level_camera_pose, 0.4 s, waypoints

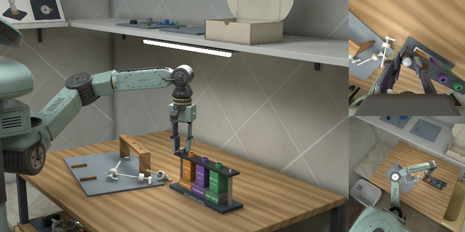R 27 551 1760, 0 100 0, 92 0 -39, 32. Base. Camera 704, 0 24 97, 100 0 0
R507638690500600500592500461032 B500500500

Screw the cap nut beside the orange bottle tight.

R507637690500600500599500490014
